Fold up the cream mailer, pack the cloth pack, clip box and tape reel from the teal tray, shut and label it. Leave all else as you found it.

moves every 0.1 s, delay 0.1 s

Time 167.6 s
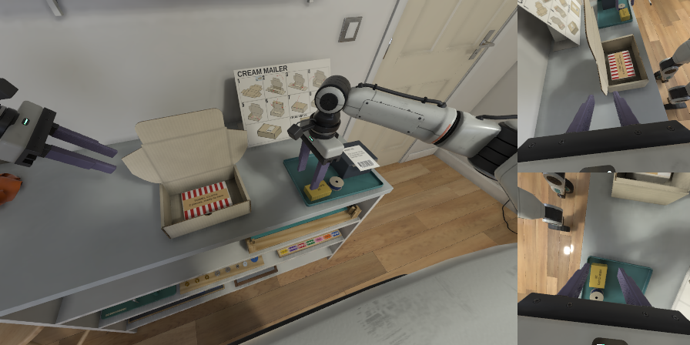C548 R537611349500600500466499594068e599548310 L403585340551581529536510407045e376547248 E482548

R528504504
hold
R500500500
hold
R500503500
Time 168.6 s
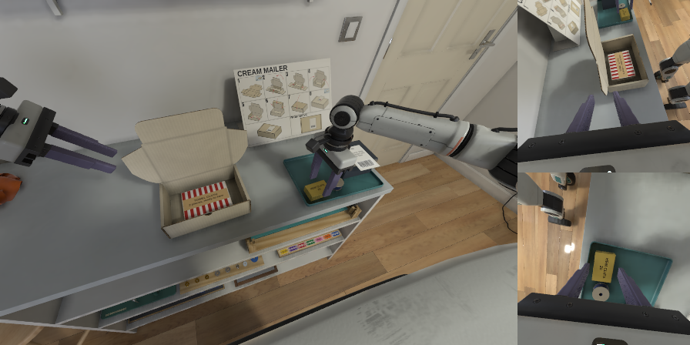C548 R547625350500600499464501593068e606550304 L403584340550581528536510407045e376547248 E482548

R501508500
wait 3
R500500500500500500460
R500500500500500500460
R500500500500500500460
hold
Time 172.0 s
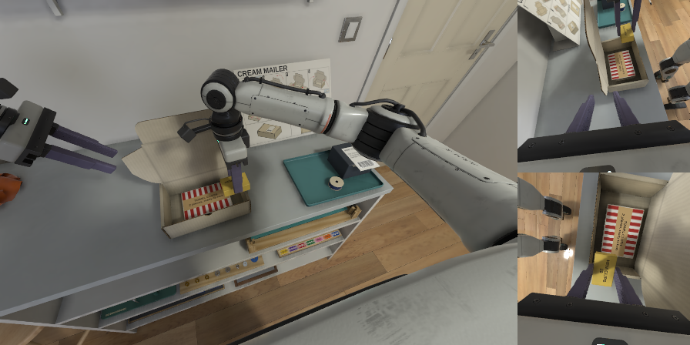C548 R477605338501600499464501593048e550548323 L403585340550582528536510407045e376547248 E482548

R450502491
R450504491
R454505492
R472504496
R491501499
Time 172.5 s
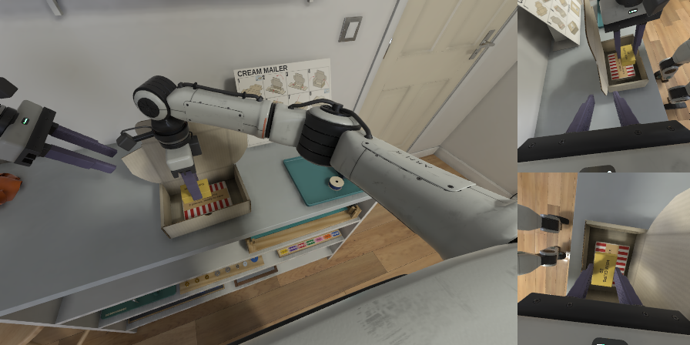C548 R450606333501600499464501593048e523546316 L403584340550582528536510407045e376547248 E482548

R500500501
hold
R500503500
R499519502
R499535504
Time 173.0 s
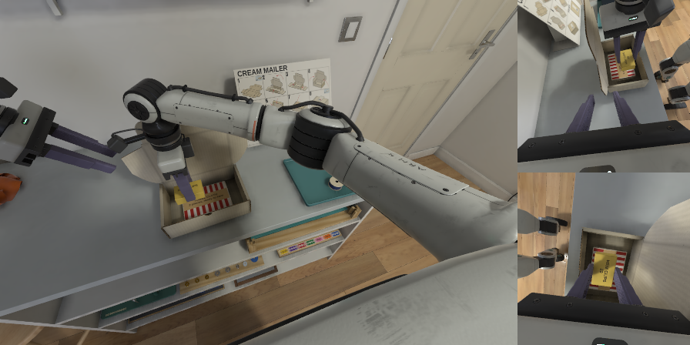C548 R448607332500600500464500593048e521546315 L403584340551581529536510407045e376547248 E482548

R500536503
R500527501
R500516500
R500508500500501500516
hold
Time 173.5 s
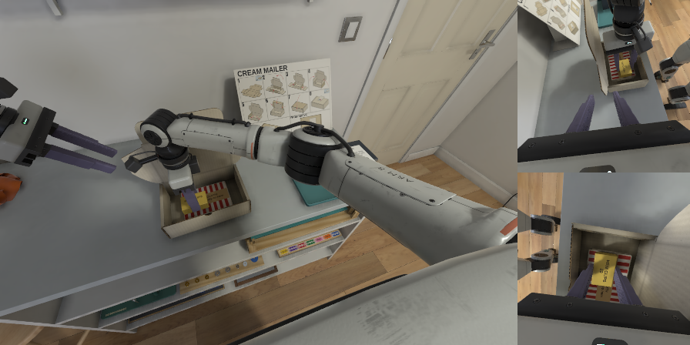C548 R448622333500600500464500593048e520553312 L403585340550581528536510407045e376547248 E482548

R500504500500500500500
hold
hold
R500500500
hold
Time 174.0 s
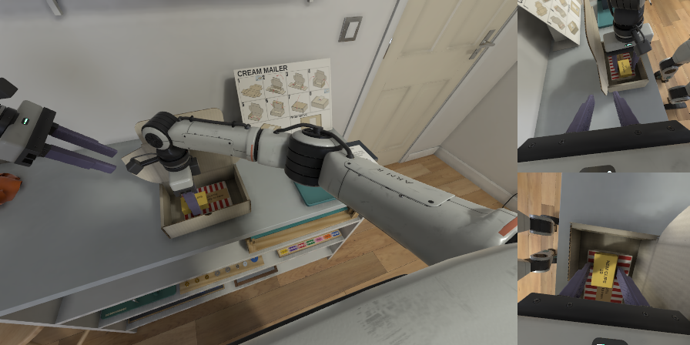C548 R448624333500600500464500593064e520554312 L403585340551581528536510407045e376547247 E482548

hold
hold
R502477499e504487506
R506456498
R523462502
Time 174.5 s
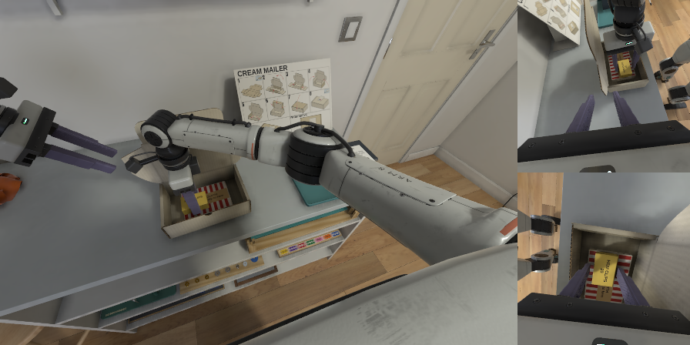C548 R448619333500600500464500593064e521552313 L403585340551581528536510407045e376547247 E482548

R541481506
R552493510
R554499511
R554501510e552502508
R554502511
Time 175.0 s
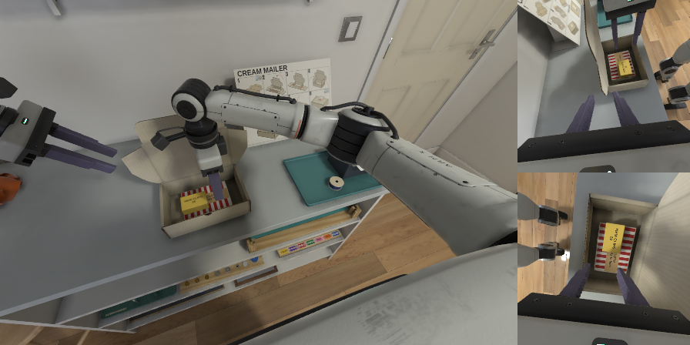C548 R469608337499600501464499593064e543550321 L403584340551581529536510407045e376547248 E482548

R554502512
R554503511
R553502511
R553501512
R553502512
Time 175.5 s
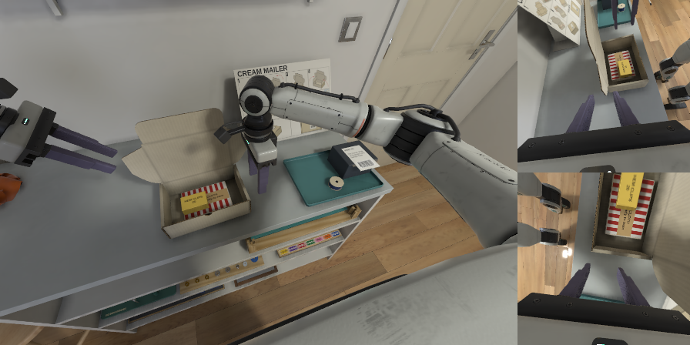C548 R499609343499600500464499593064e570551321 L403585340551581529536510407045e376547248 E482548

R553502512
R553501512e539494485
R553501512e537490484
R552501512
R553502511
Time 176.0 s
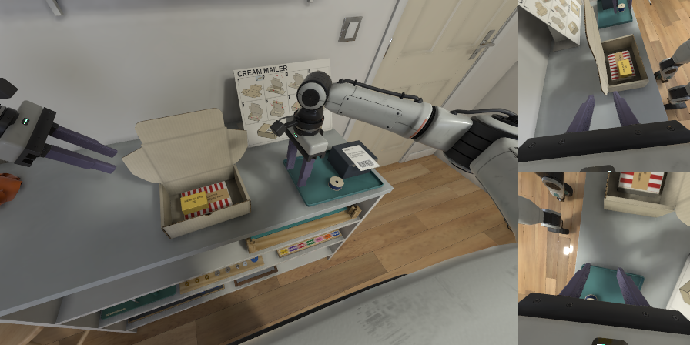C548 R528610350499600500464500593064e594548313 L403585340551581529536510407045e376547248 E482548

R553503512
R553503512500500500503
R552505511
R548506510
R530504506
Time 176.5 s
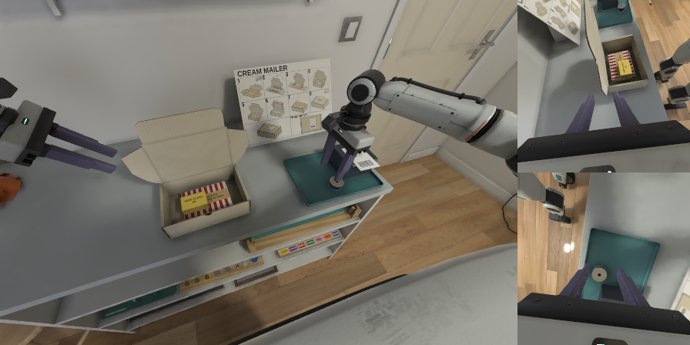C548 R557612357499600500464500593064e609545302 L403585340551581529536510407045e376547248 E482548

R510501502500500499503
hold
hold
hold
hold
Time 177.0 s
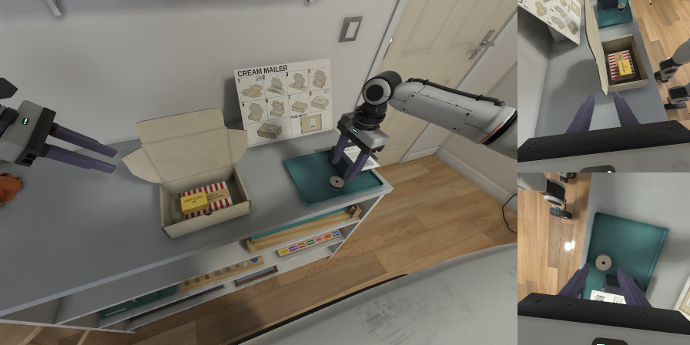C548 R565613359500600500464500593067e612544300 L403585340551581528536510407045e376547248 E482548

R499517500
R499532500
R500534499
R501528500
R500518500
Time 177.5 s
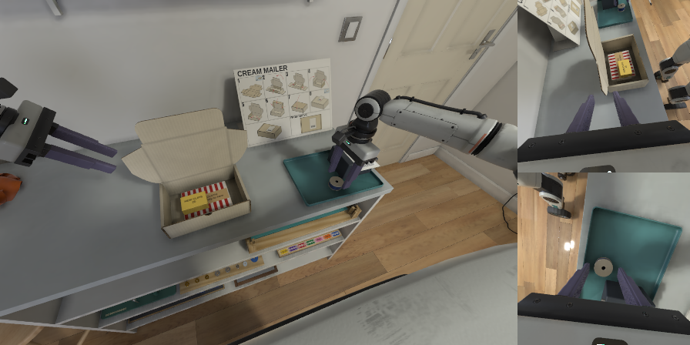C548 R565625358500600499464501593067e611548300 L403585340550581528536510407045e376547247 E482548

R500508500
R500502500
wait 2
R500500500500500500460
R500500500500500500460
R500500500500500500460
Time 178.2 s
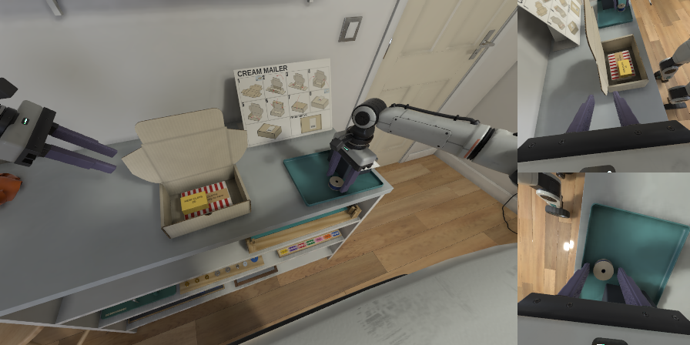C548 R565628358500600500464500593067e611549300 L403585340551581529536510407045e376547248 E482548

hold
R500500500500500500460
R500500500500500500490
R500500500500500500490
R500500500500500500490
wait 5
R498484500
R492469499
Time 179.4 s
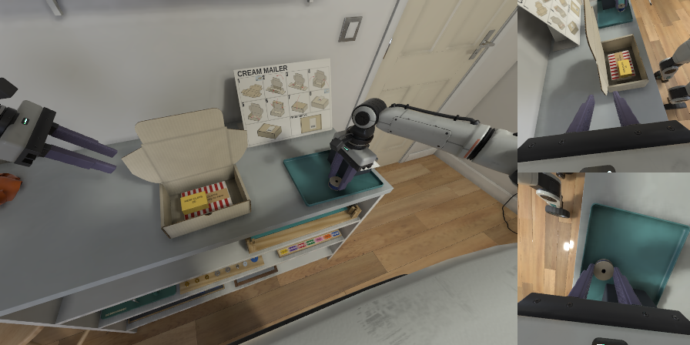C548 R565628358500600499464501593046e611549300 L403585340551581528536510407045e376547248 E482548

R476470495e494492508
R460481492e485498515
R452488491e479501519
R450491491
R451491490
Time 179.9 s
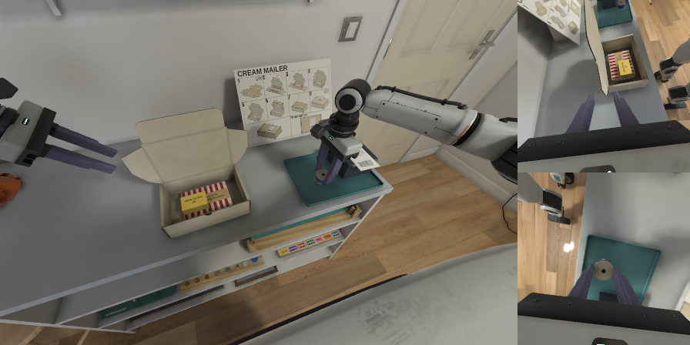C548 R547615355500600500464500593046e605547305 L403585340550582528536510407045e376547247 E482548

R451491491
R450491491
R451491491
R451491491
R451491491
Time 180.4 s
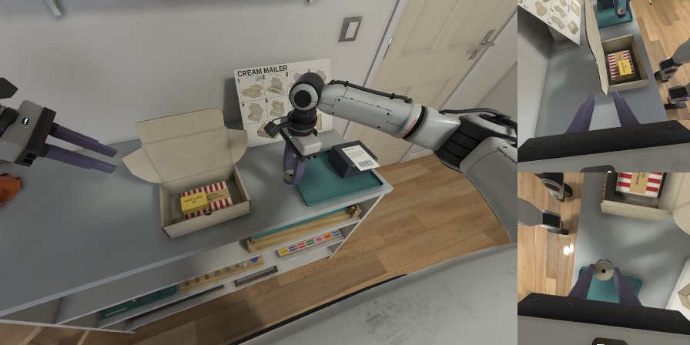C548 R519610350500600500464500593046e588549316 L403585340550582528536510407045e376547248 E482548

R451492491
R451493491e460496511
R451494490
R450494491
R450497491
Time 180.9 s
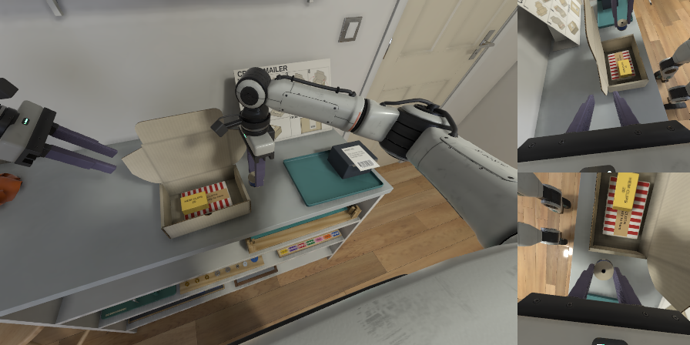C548 R492606344500600499464501593046e565549322 L403585340550582528536510407045e376547248 E482548

R450499491
R450502491
R454504492501500501500
R472503495
hold
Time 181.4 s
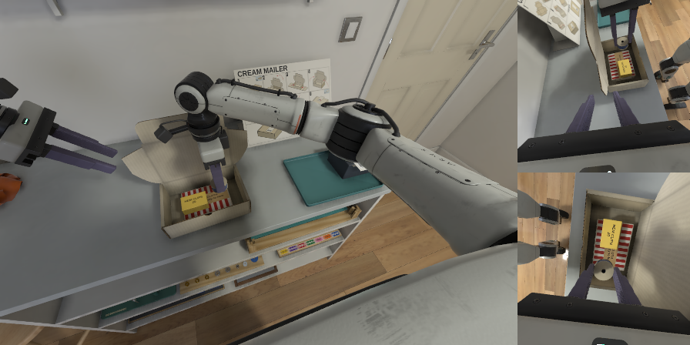C548 R466607339500600499464501593046e540548321 L403585340550582528536510407045e376547248 E482548

hold
R501501500
hold
hold
R499519502
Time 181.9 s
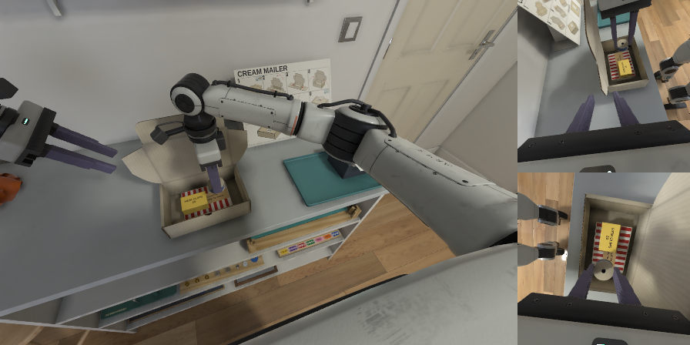C548 R465607339500600500464500593046e538548321 L403585340551581529536510407045e376547248 E482548

R498536503
R499537502
R500527501e500509498
R500517500
R500507500500500500516
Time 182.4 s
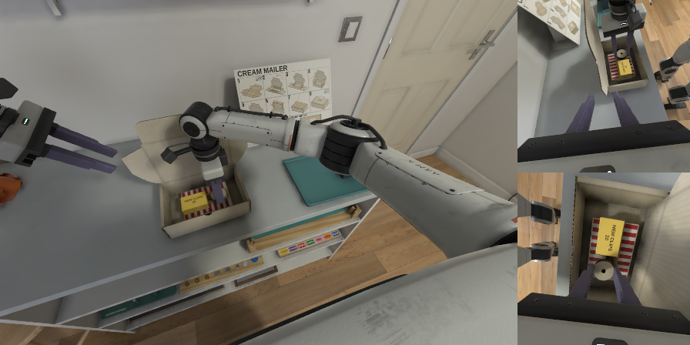C548 R465622340500600500464500593046e537554319 L403585340550581528536510407045e376547248 E482548

R500504500
hold
hold
hold
hold
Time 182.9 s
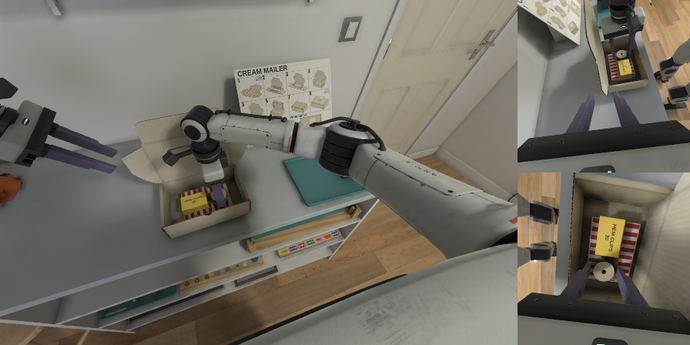C548 R465624340500600500464501593062e537555319 L403585340551581528536510407045e376547247 E482548

hold
hold
hold
hold
R501476498
R505455497500500501496
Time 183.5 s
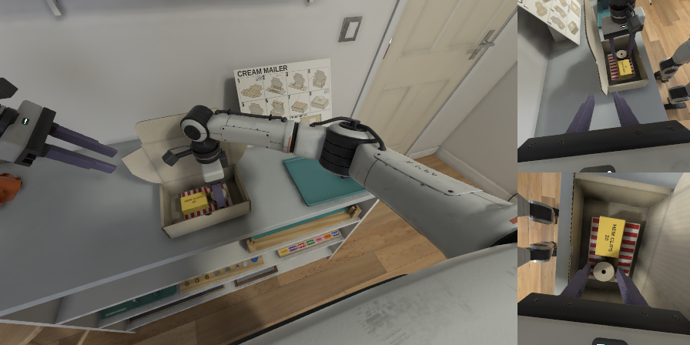C548 R465623340500600499464501593062e537555319 L403585340551581528536510407045e376547248 E482548

R520459501500500503500
R536473507499500506494
R544482513497500510500
R546486516496499513500
R545486520496499514500e562502493
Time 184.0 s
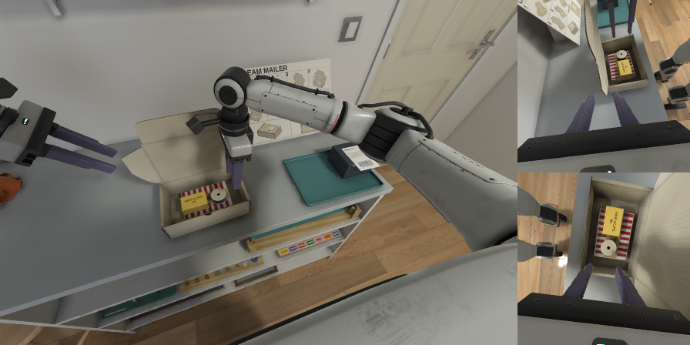C548 R481605343488599498464497593056e556550323 L403585340551581528536510407045e376547248 E482548

R541484524497499514496e554498490
R536481528497499514500
R531478533497499514497
R520474538497500514500
R506472540497500514496
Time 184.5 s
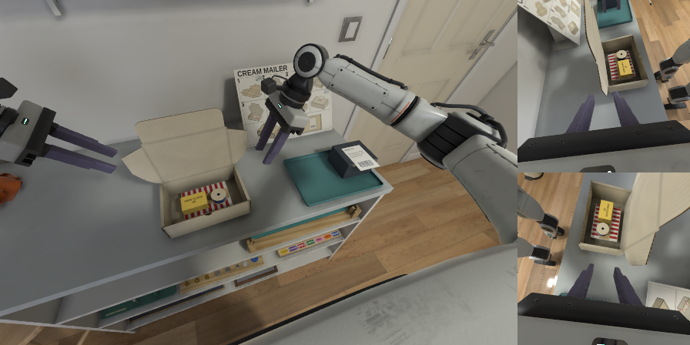C548 R501594359461592492464493593049e582550318 L403584340551581529536510407045e376547248 E482548

R483476537497499514500
R468484531497499512500
R475492517499500507500
R491498505
hold
